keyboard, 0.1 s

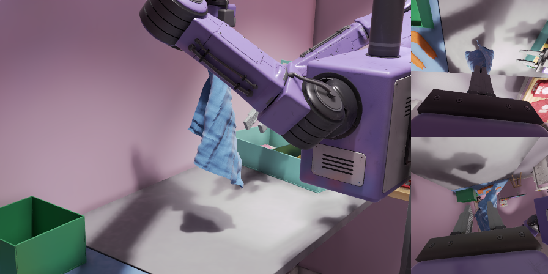R 138 407 1474, -54 50 -68, 78 -1 -62, 35. L 19 213 1319, -3 100 2, 69 0 72, 2. Base. Camera 625, 1 29 96, 100 -2 0

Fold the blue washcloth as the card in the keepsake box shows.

R> f1 L> e4 x2
